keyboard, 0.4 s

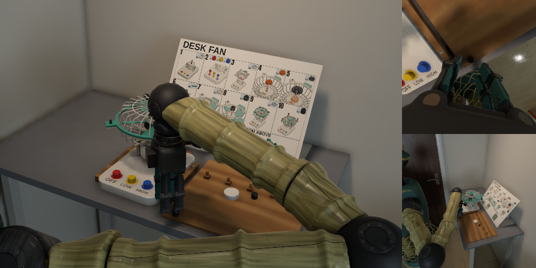R -47 662 893, 0 100 0, 29 0 -96, 42. Camera 1543, 2 49 87, 100 -4 0

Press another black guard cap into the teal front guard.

> d1 f9 w1 x16
